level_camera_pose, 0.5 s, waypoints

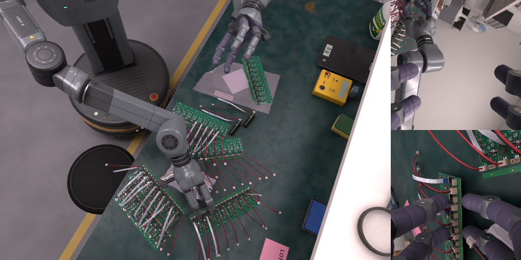R 30 975 139, 35 67 -66, -29 75 60, 15, tips 22 -18 176, 22 17 176, -22 17 176, -22 -17 176. L 110 730 536, -38 3 -92, 39 -90 -19, 90, tips 22 55 176, 22 -55 176, -22 -54 176, -22 55 176. Camera 1006, 1 92 39, 100 -1 0
R507744285535567434471575560015t500500500i500500500m500500500r500500500 L528682384462503408539410481090t500500500i500500500m500500500r500500500

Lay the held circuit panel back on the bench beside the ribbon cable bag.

R507744285535567434471575560019i500503501m500501500 L528682384462503408539410481091m500499500
